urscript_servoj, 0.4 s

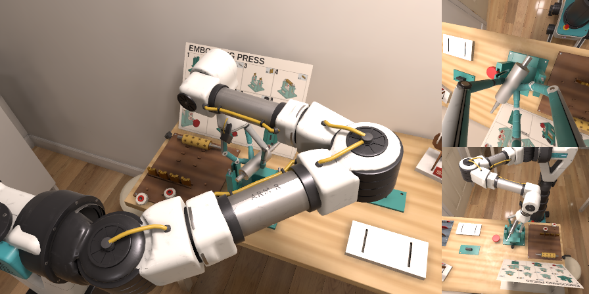R joints 103 55 -101 132 89 -99 5, 457 -260 167, 1 -25 -97, 33 91 -24, 20, tips 0 -33 199, 4 7 195, -5 7 195. Torso joints 374. Base. Camera -126 -468 936, 59 30 -75, 35 -93 -9
servoj([1.7927, 0.9681, -1.7554, 2.3097, 1.5590, -1.7311, 0.0867])
rq_move(226)
set_thumb([0.000, -0.033, 0.199])
set_index([0.004, 0.007, 0.195])
set_middle([-0.005, 0.007, 0.195])
set_torso([0.374])
set_base([0.000, 0.000, 0.0000])

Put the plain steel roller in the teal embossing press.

servoj([1.8087, 0.9873, -1.7436, 2.2670, 1.6231, -1.7177, 0.5161])
rq_move(193)
set_thumb([0.000, 0.024, 0.176])
set_index([-0.013, -0.027, 0.177])
set_middle([0.009, -0.028, 0.179])
set_torso([0.373])
